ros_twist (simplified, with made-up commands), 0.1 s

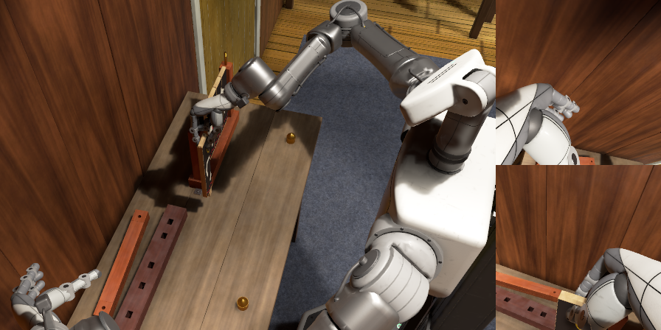R 616 -83 300, -2 42 -91, 99 13 4, 1, tips 16 38 134, 17 61 135, 7 48 68, -12 47 60. L 619 436 488, 12 -91 -40, -92 -25 29, 104, tips 9 10 133, 25 -112 135, 7 -113 135, -11 -113 131. Base. Camera 155 692 1305, 25 -58 -78, -92 -39 0

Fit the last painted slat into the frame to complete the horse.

right_twist: {linear: {x: 0.015, y: -0.229, z: 0.000}, angular: {x: 0.00, y: 0.00, z: 0.00}}
right_gripper: {position: 0.000}
right_thumb: {thumb_x: 0.000, thumb_y: 0.000, thumb_z: 0.000}
right_index: {index_x: 0.000, index_y: 0.000, index_z: 0.000}
right_middle: {middle_x: 0.000, middle_y: 0.000, middle_z: 0.000}
right_ring: {ring_x: 0.000, ring_y: 0.000, ring_z: 0.000}
left_twist: {linear: {x: 0.000, y: 0.000, z: 0.000}, angular: {x: 0.00, y: 0.00, z: 0.00}}
left_gripper: {position: 0.104}
left_thumb: {thumb_x: 0.000, thumb_y: 0.000, thumb_z: 0.000}
left_index: {index_x: 0.000, index_y: 0.000, index_z: 0.000}
left_middle: {middle_x: 0.000, middle_y: 0.000, middle_z: 0.000}
left_ring: {ring_x: 0.000, ring_y: 0.000, ring_z: 0.000}
cmd_vel: {linear: {x: 0.000, y: 0.000}, angular: {z: 0.00}}
